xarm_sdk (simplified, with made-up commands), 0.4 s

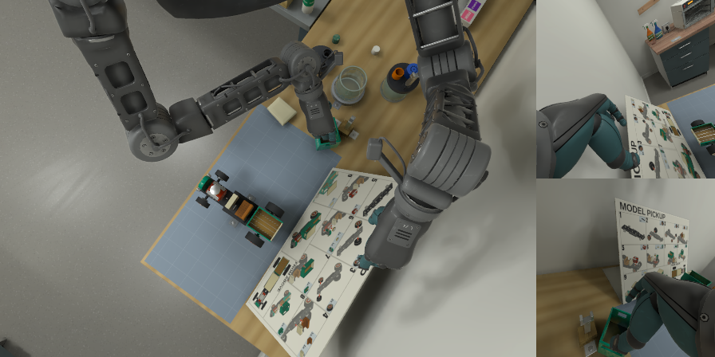R 253 145 111, 4 33 -94, 99 -13 -1, 44, tips 15 6 124, 15 87 126, 6 43 74, -10 40 66. L 537 67 406, 0 0 -100, -82 57 0, 35, tips 15 -12 124, 15 -81 125, 7 -44 74, -10 -40 66. Base. Camera 492 -100 1040, -16 5 -99, 28 96 1
right.set_servo_cartesian([252.9, 145.0, 111.2, -179.5, -19.4, 82.3])
right.set_gripper_position(392)
right.move_thumb(15.2, 6.0, 124.1)
right.move_index(14.9, 87.2, 125.5)
right.move_middle(6.4, 43.4, 74.5)
right.move_ring(-9.9, 40.3, 66.1)
left.set_servo_cartesian([537.1, 67.4, 406.3, 180.0, 0.2, -125.0])
left.set_gripper_position(311)
left.move_thumb(15.3, -12.3, 124.4)
left.move_index(15.2, -81.3, 125.3)
left.move_middle(6.6, -43.6, 74.1)
left.move_ring(-10.1, -40.4, 65.9)
base.move(0.0, 0.0, 0.0)

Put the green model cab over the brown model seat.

right.set_servo_cartesian([252.0, 145.4, 95.2, -179.8, -19.8, 83.5])
right.set_gripper_position(390)
right.move_thumb(15.2, 6.1, 124.2)
right.move_index(15.5, 87.1, 125.5)
right.move_middle(6.4, 43.4, 74.6)
right.move_ring(-9.9, 40.3, 66.2)
left.set_servo_cartesian([537.4, 67.3, 406.5, 180.0, 0.1, -125.0])
left.set_gripper_position(315)
left.move_thumb(15.0, -11.9, 124.4)
left.move_index(15.3, -81.1, 125.3)
left.move_middle(6.6, -43.9, 73.3)
left.move_ring(-10.1, -40.4, 65.8)
base.move(-0.1, 0.0, 0.0)
